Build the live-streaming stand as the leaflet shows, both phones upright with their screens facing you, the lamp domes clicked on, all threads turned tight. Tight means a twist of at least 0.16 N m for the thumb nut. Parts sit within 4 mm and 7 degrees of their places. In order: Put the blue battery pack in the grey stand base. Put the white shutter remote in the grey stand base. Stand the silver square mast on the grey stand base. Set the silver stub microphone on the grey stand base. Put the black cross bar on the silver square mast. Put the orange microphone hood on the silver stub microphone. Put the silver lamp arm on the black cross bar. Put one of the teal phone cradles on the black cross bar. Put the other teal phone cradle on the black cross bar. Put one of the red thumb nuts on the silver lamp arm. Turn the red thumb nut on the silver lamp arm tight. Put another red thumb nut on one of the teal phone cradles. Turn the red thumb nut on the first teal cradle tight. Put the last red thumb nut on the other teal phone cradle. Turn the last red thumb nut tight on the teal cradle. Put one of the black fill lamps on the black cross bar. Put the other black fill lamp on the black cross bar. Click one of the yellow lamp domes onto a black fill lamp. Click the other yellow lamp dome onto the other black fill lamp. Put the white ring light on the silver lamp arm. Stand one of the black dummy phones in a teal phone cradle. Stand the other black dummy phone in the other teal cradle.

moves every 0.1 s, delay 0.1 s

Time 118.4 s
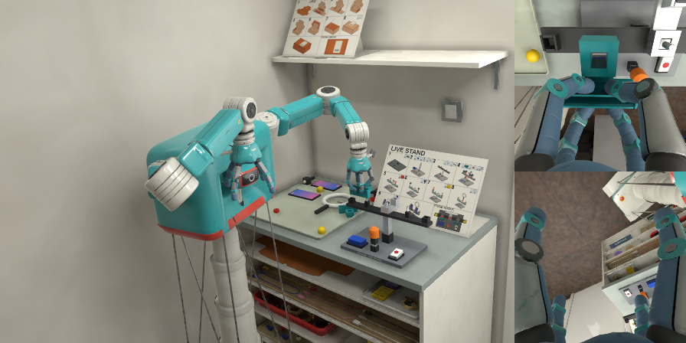C519 R480622571500600500554500584126t500427623i572500623m500572623r428500623e439594519 L574678680500600500600500497020t500516622i517500622m500482622r482500622e560609750

L499499501
hold
hold
L502502501500499501500
L503504502499498502500
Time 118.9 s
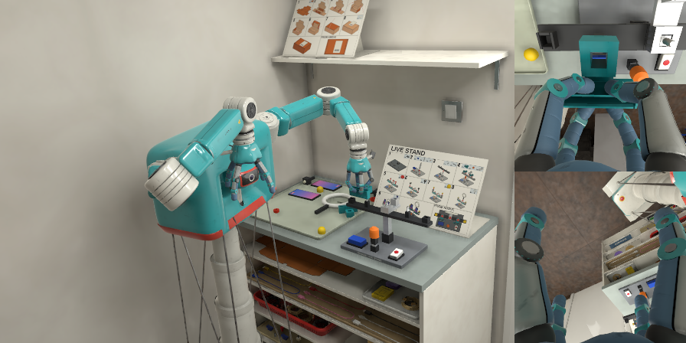C519 R480622571500600500554500584126t500427623i572500623m500572623r428500623e439594519 L574678680500600500600500497020t500516622i517500622m500482622r482500622e560609750

L502506502499498502500m499539465
L500506501
L499507500
L500508500
L500509500
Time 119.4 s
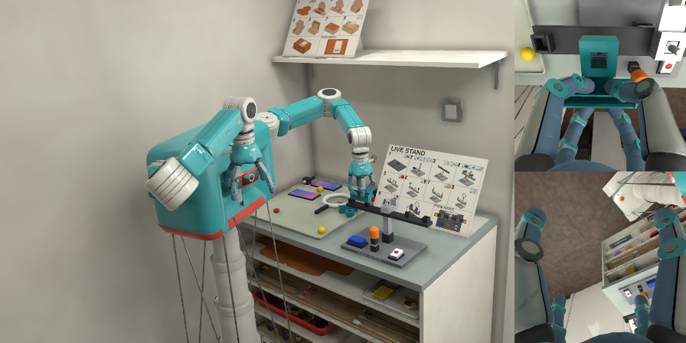C519 R480622571500600500554500584126t500427623i572500623m500572623r428500623e439594519 L575683680498600499600502499020t500516622i517500622m500482622r482500622e560611750

L499509500
L499505501
hold
hold
hold
L499499500m499539465
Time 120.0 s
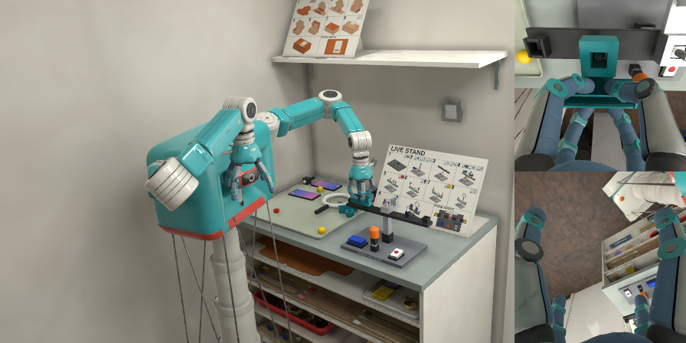C519 R480622571500600500554500584126t500427623i572500623m500572623r428500623e439594519 L575686680498600499600502499020t500516622i517500622m500482622r482500622e561613749

L499500500m499539465r539499468
L499501500i462499467m499539465r539499468
Li462499467m499539465r539499468
L499500501i462499467m499539465r539499468
L499500501i462499467m499539465r539499468
L499500500i462499467m499539465r539499468
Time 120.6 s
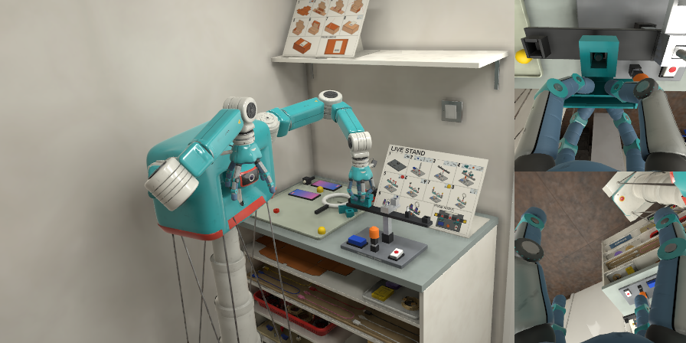C519 R480622571500600500554500584126t500427623i572500623m500572623r428500623e439594519 L575687680498600498600502499020t500516622i518500622m500482622r482500622e561613749

Li462499467m499539465r539499468
L500499500i462499467m499539465r539499468
L501500501i462499467m499539465r539499468
L500501501i462499467m499539465r539499468
L499502500i462499467m498539465r539499468
